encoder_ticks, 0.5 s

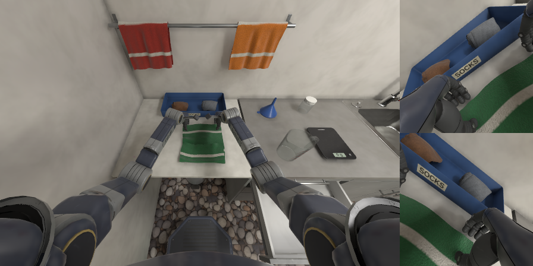R joints 5 44 -28 50 13 -52 17, 679 -109 296, 2 8 -100, 100 5 3, 38, tips 15 20 124, 21 73 125, 4 74 125, -12 74 122, -27 76 109. L joints 2 43 -28 51 10 -52 20, 673 85 295, 2 -7 -100, -100 6 -3, 38, tips 15 -20 124, 21 -73 125, 4 -73 125, -13 -74 121, -27 -76 109. Torso joints 710. Base. Head 0 52. Camera 109 0 943, 62 0 -79, 0 -100 0
2104,2544,1725,2619,2191,1460,2244,38,15,20,124,21,73,125,4,74,125,-12,74,122,-27,76,109,2072,2539,1729,2626,2165,1453,2277,38,15,-20,124,21,-73,125,4,-73,125,-13,-74,121,-27,-76,109,710,0,0,2048,2048,2639

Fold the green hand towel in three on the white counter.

2122,2525,1702,2654,2190,1450,2258,27,15,26,124,21,67,125,4,67,125,-12,64,122,-28,67,109,2078,2520,1727,2657,2156,1443,2282,24,15,-27,125,21,-64,126,4,-65,125,-13,-66,121,-27,-68,109,710,0,0,2048,2049,2638
